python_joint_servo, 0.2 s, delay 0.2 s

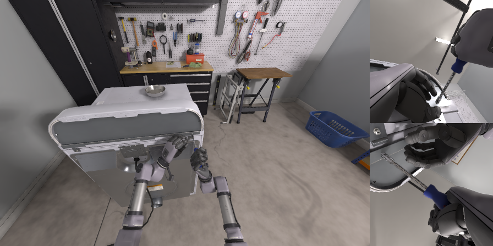R joints 25 -6 67 160 -76 93, 574 -89 963, 20 -38 90, 5 92 38, 0, tips 20 64 107, 22 41 65, 5 41 69, -11 37 63, -27 37 55. L joints 31 -4 71 122 -49 -105, 674 -7 885, 65 -76 -4, -3 3 -100, 20, tips 15 -29 125, 22 -64 126, 5 -64 125, -12 -65 121, -32 -65 109. Torso joints 262. Base. Head 0 40. Camera 243 0 1385, 76 0 -64, 0 -100 0
right.servo_j([0.432, -0.102, 1.176, 2.796, -1.335, 1.621])
right.gripper.move(0.000)
right.move_thumb(0.020, 0.064, 0.107)
right.move_index(0.022, 0.041, 0.065)
right.move_middle(0.005, 0.041, 0.069)
right.move_ring(-0.011, 0.037, 0.063)
right.move_little(-0.027, 0.037, 0.055)
left.servo_j([0.535, -0.071, 1.247, 2.133, -0.852, -1.838])
left.gripper.move(0.020)
left.move_thumb(0.015, -0.029, 0.125)
left.move_index(0.022, -0.064, 0.126)
left.move_middle(0.005, -0.064, 0.125)
left.move_ring(-0.012, -0.065, 0.121)
left.move_little(-0.032, -0.065, 0.109)
torso.move(0.262)
base.move(0.000, 0.000, 0.000)
head.move(0.001, 0.698)

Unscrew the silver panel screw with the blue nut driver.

right.servo_j([0.451, -0.096, 1.143, 2.801, -1.329, 1.574])
right.move_thumb(0.026, 0.083, 0.090)
right.move_index(0.021, 0.041, 0.057)
right.move_middle(0.005, 0.046, 0.067)
right.move_ring(-0.012, 0.041, 0.061)
right.move_little(-0.028, 0.040, 0.055)
left.servo_j([0.561, -0.068, 1.207, 2.150, -0.858, -1.861])
left.move_little(-0.032, -0.066, 0.109)
